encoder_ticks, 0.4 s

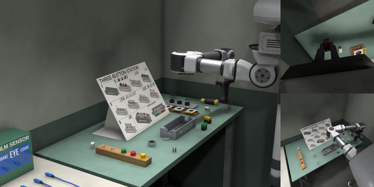R joints -11 92 92 118 89 87 82, 528 -321 82, 0 0 -100, 16 99 0, 19. Torso joints 630. Camera -209 1552 675, 54 -80 -28, -83 -56 -1
1924,3097,3096,3392,3063,3040,2981,19,630

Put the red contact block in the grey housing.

1696,3110,3086,3516,3049,3038,3049,0,630
